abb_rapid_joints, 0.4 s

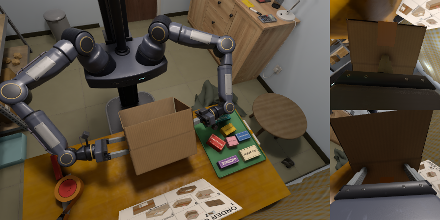R joints 50 79 48 76 12 62 22, 534 -124 161, 5 99 -11, 78 3 62, 108. L joints 56 78 48 72 12 69 20, 530 189 160, 11 -99 -8, 78 3 63, 0. Torso joints 564. Base. Camera 838 -96 918, -47 23 -85, 34 94 7
T_ROB_R: MoveAbsJ [49.9,79.0,48.3,75.6,11.5,62.4,21.8], vmax, fine, tool0;
T_ROB_R: g_MoveTo 107.9;
T_ROB_L: MoveAbsJ [55.9,77.8,48.3,72.4,12.5,69.0,20.0], vmax, fine, tool0;
T_ROB_L: g_MoveTo 0.0;
Set_torso [563.7];
Set_base [0.0,0.0,0.0];

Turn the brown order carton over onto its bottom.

T_ROB_R: MoveAbsJ [45.4,77.9,42.2,73.0,14.5,63.6,36.6], vmax, fine, tool0;
T_ROB_R: g_MoveTo 107.8;
T_ROB_L: MoveAbsJ [53.4,76.7,43.7,71.7,13.8,68.1,35.9], vmax, fine, tool0;
Set_base [0.1,0.0,0.0];
